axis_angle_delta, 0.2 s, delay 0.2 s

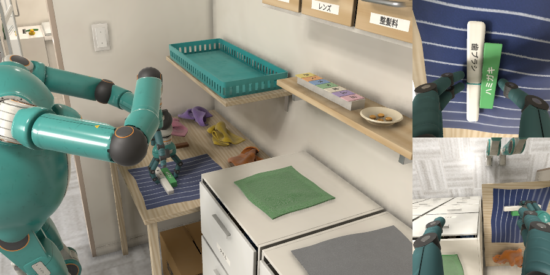R 387 -208 248, 0 0 -100, 0 100 0, 126, tips 0 -75 146, 12 74 147, -12 74 147. L 472 4 22, -1 0 -100, 100 2 -1, 60, tips 0 39 146, 12 -38 147, -12 -38 147. Base. Camera 87 -1371 868, 34 84 -43, 92 -39 -3

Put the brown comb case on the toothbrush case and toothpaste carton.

right position: 0.0 0.0 0.0
left position: 0.3 0.4 3.4; gripper: 6.0; thumb: 0.0 0.0 0.0; index: 0.0 0.0 0.0; middle: 0.0 0.0 0.0
base: 0.0 0.0 0.0
